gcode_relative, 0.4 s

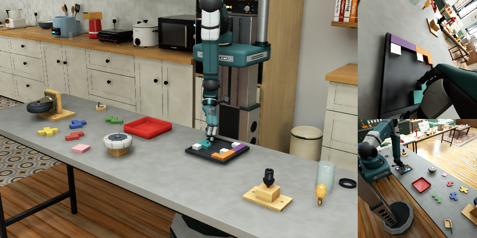R 357 178 888, 3 -22 -97, 68 72 -14, 45, tips 15 6 125, 16 88 126, 6 44 74. Base. Camera 1722 1195 1561, -71 -62 -33, -66 76 -1

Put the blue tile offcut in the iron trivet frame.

G91 G1 X-1.6 Y0.1 Z9.1 A0.0 B0.0 C0.0 S45.1
